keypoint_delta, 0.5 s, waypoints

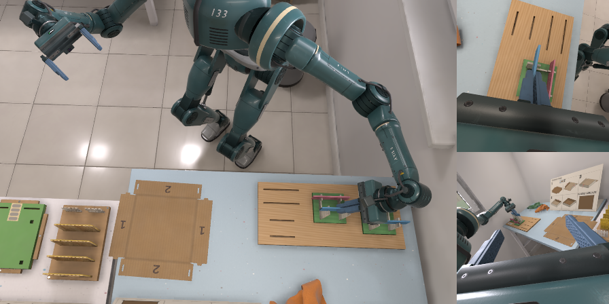R -395 760 590, 71 7 -70, -70 17 -69, 110. L 332 985 241, -60 80 2, 3 0 100, 3. Base. Camera 1874, 0 92 39, 100 0 0

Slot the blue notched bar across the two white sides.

R500500500 L497510500500501496500501505 B500500500
